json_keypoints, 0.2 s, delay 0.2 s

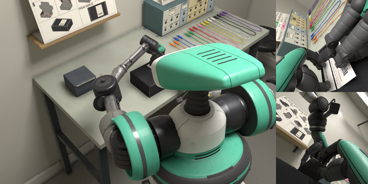R 555 -174 956, 93 27 -27, 26 7 96, 2, tips 14 38 124, 24 55 125, 6 56 125, -10 42 58, -22 41 52. L 633 -152 940, 30 11 -95, -47 88 -5, 35, tips 15 -22 125, 23 -72 125, 6 -72 125, -10 -41 66, -22 -39 59. Base. Camera -447 402 1862, 67 -29 -68, -40 -92 0
{"right": {"points": [444.0, -205.7, 988.3, 552.3, -174.4, 945.5, 558.0, -172.8, 967.1], "thumb": [14.1, 38.1, 124.4], "index": [23.7, 55.3, 124.8], "middle": [6.1, 55.9, 125.3], "ring": [-9.9, 42.4, 57.5], "little": [-21.5, 40.9, 52.1]}, "left": {"points": [597.2, -164.8, 1053.7, 620.4, -127.8, 938.6, 646.0, -176.5, 941.3], "thumb": [14.6, -21.8, 124.7], "index": [23.2, -71.6, 125.4], "middle": [6.4, -72.3, 125.4], "ring": [-9.7, -40.6, 65.5], "little": [-21.5, -38.7, 59.2]}, "base": [0.0, 0.0, 0.000]}

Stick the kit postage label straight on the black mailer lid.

{"right": {"points": [444.9, -206.3, 989.5, 551.2, -175.6, 939.7, 560.7, -172.9, 975.1], "thumb": [14.9, 30.0, 123.6], "index": [23.7, 61.3, 124.8], "middle": [6.1, 61.9, 125.3], "ring": [-9.9, 40.4, 61.5], "little": [-21.5, 39.9, 56.1]}, "left": {"points": [598.7, -164.9, 1047.4, 620.9, -126.4, 932.3, 647.5, -176.8, 934.7], "thumb": [15.5, -21.1, 125.0], "index": [25.2, -74.6, 125.4], "ring": [-9.7, -40.6, 64.8], "little": [-21.2, -39.2, 58.7]}}
